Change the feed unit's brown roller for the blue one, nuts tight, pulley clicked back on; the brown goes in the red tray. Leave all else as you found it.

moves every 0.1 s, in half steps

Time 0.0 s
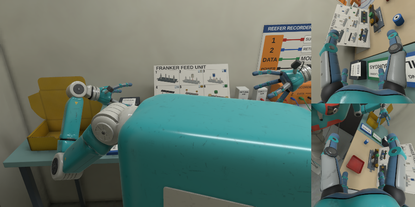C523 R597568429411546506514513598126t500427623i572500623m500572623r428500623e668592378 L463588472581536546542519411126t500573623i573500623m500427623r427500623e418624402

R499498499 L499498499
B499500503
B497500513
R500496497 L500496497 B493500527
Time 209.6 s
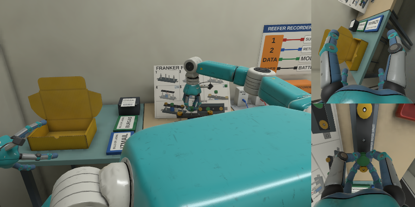C523 R542609485500600499432500426022t500483622i518500622m500519623r482500622e596560437 L410588382538536585586519453126t500573623i573500623m500427623r427500623e415624299

hold
R500508497
R500516497
R500516497
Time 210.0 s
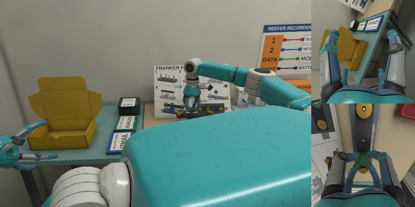C523 R542611485500600499432500426022t500483622i518500622m500519623r482500622e597561438 L410588382538536585586519453126t500573623i573500623m500427623r427500623e415624299

R500510497
R500504497
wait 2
R501498499
hold
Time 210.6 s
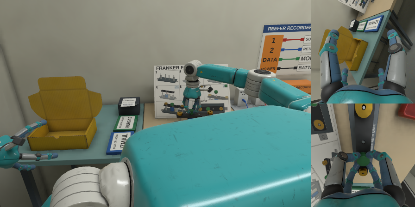C523 R542613485500600499432500426022t500483622i518500622m500519623r482500622e597562438 L410588382538536585586519453126t500573623i573500623m500427623r427500623e415624299

R500504500
R500512500
R501516499
R501514499
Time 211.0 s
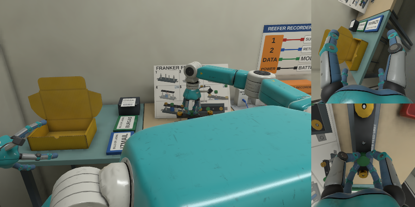C523 R542615485500600500432500426022t500483622i518500622m500518622r482500622e597563438 L410588382538536585586519453126t500573623i573500623m500427623r427500623e415624299

R501520499t500525483i465500474m501464474r534500474
R500524500
R500524500m500463473r533500475
Ri465500474
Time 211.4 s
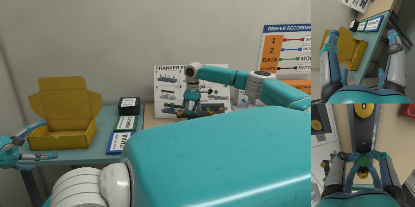C523 R542615485500600500432500426022t500483622i518500622m500518622r482500622e597564438 L410588382538536585586519453126t500573623i573500623m500427623r427500623e415624299

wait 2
R500516500
R500510500
R500504500
R499498499
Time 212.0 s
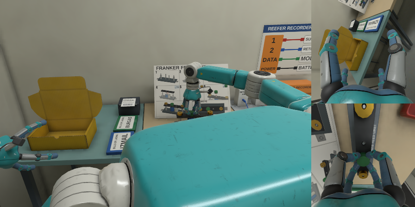C523 R542615485500600499432500426022t500483622i518500622m500518622r482500622e597564438 L410588382538536585586519453126t500573623i573500623m500427623r427500623e415624299

R499494499
R499490499
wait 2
R499494499t500514493i480500489m500479489r519500490
R499496499t500500499i499500500m500499500r501500500
Rt500499500i501500500m500501500r499500500
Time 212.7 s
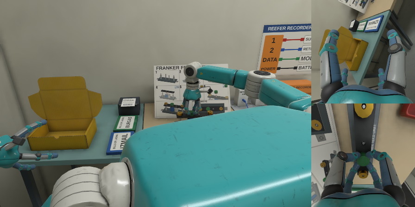C523 R542615485500600499432500427024t500482622i519500623m500519623r481500622e597563438 L410588382538536585586519453126t500573623i573500623m500427623r427500623e415624299

Rt500498500i502500500m500502500r498500500
Rt500497499i503500499m500503499r497500499
R501498499t500493500i507500500m500508500r492500500
Rt500492500i509500499m500508500
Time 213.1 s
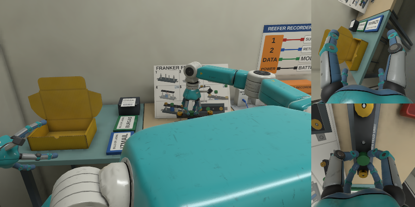C523 R542615485500600500432500426035t500476622i524500623m500524623r476500622e597563438 L410588382538536585586519453126t500573623i573500623m500427623r427500623e415624299

Rt500494501i507500500r494500501
R501492499i503500501
R501474499i501500501
R500450497501498501500t500493500i506500500m500507500r493500500
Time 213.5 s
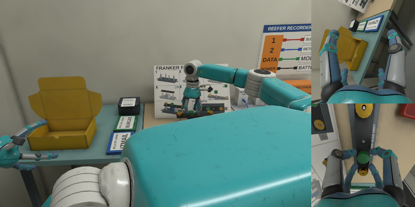C523 R542611485500600500432500426044t500471623i529500623m500529623r472500623e597562438 L410588382538536585586519453126t500573623i573500623m500427623r427500623e415624299

R501424496504494501500t500487500i513500500m500513500r486500500
R502410491506488503500i512500500
R506404484512480505500
R510410477519470506500
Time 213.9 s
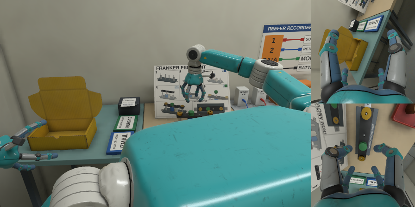C523 R543592483497600507442504419068t500459623i541500623m500541623r459500623e601553437 L410588382538536585586519453126t500573623i573500623m500427623r427500623e415624299

R516422468527460506500
R518438460533454506500
R522456452536452503500
R526472445534454501500
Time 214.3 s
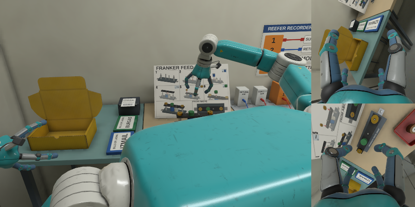C523 R547581474488595529472524407069t500459623i541500623m500541623r459500623e617548434 L410588382538536585586519453126t500573623i573500623m500427623r427500623e415624299

R530488435530460500500
R532496426525470499500
R534498428515480498500
R527498441510488498500
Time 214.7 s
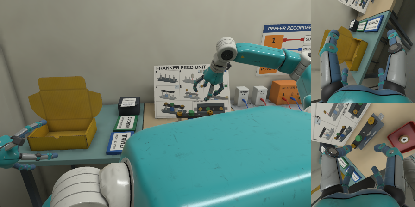C523 R554580460481589541491540409069t500459623i541500623m500541623r459500623e633547429 L410588382538536585586519453126t500573623i573500623m500427623r427500623e415624299

R514500467
hold
hold
hold
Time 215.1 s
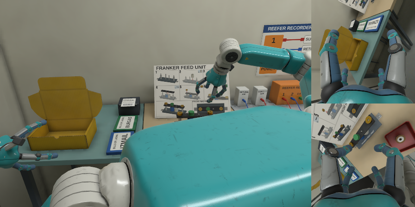C523 R555580457481589542492541409069t500459623i541500623m500541623r459500623e636547428 L410588382538536585586519453126t500573623i573500623m500427623r427500623e415624299

hold
hold
hold
hold
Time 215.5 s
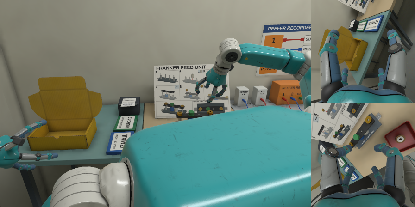C523 R555580457481589542492541409069t500459623i541500623m500541623r459500623e636547428 L410588382538536585586519453126t500573623i573500623m500427623r427500623e415624299

hold
hold
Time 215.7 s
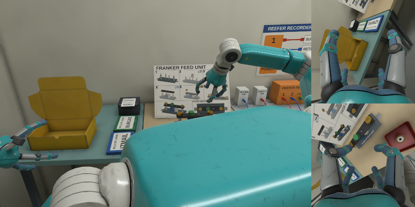C523 R555580457481589542492541409069t500459623i541500623m500541623r459500623e636547428 L410588382538536585586519453126t500573623i573500623m500427623r427500623e415624299

hold
hold
hold
hold
hold
hold
hold
R501496499
done
